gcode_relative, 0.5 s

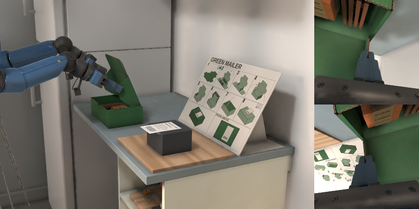R 535 -82 994, 85 -7 -51, 11 99 4, 2. L 533 110 997, 73 6 -68, -12 99 -4, 2. Base. Camera 22 -1518 1350, 41 87 -27, 90 -43 0

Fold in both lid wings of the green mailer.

T1 G91 G1 X-20.5 Y-3.4 Z-33.4 A-2.4 B-18.8 C2.9 S0.0
T2 G91 G1 X-20.9 Y2.7 Z-34.0 A2.4 B-19.0 C-2.8 S0.3
